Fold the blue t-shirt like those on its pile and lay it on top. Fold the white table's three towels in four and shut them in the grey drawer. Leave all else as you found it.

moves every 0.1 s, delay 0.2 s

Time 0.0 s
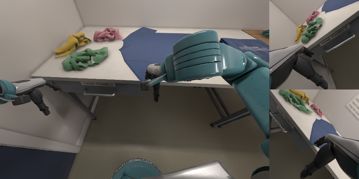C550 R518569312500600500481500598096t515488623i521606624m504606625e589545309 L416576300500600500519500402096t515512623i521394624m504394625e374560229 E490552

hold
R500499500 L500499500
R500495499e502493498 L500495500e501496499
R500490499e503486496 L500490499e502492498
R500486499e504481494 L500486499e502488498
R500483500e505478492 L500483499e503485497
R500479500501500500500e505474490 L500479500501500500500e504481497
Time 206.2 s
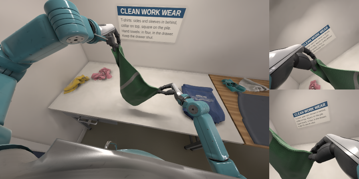C548 R541605343423553535532486593000t515537625i521549625m503548626e585606236 L479546356521591536486540409000t516442618i522432624m505463620e397539305 E510550

R518472500499499484500 L490519501496502496500
R517472500499499485500 L492520501496502496500
R515471501498499485500 L494521500496502496500
R514471501498499484500 L496522500495502497500
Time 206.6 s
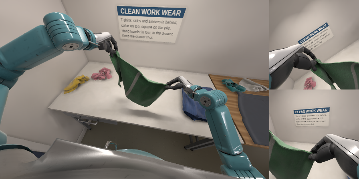C548 R549595343435568534529481594000t515538625i521549625m503549626e593601243 L475553357527591531485536408000t516442618i522432624m505463620e391543299 E510550

R512470501499500484500 L497522500495502496500
R511469501499500484500t505538480 L498523500496502496500
R509471501498499485500 L498522500496502496500
R507476501499499488500 L499518500497502497500
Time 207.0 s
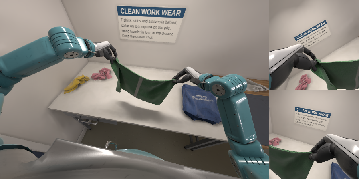C548 R557582343454583532523476594000t515538625i521549625m503549626e600594253 L473563356533591523484530406000t516442618i522432624m505463620e387546295 E510550

R504483501499500492500 L499513500498501498500
R502491501499500496500
L500501499
hold
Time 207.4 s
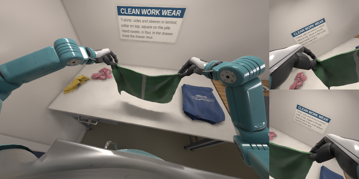C548 R560573344469590531518474595000t515538625i521550625m503549627e603585263 L472570356538591519483527405000t516442618i522432624m505463620e385549292 E510550

hold
L500500500
hold
hold
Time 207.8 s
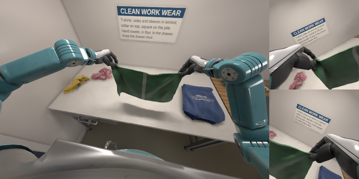C548 R561572344471591530517474595000t515538625i521550625m503549627e603585264 L472571356538591518483526405000t516442618i522432624m505463620e385549292 E510550

hold
hold
hold
hold
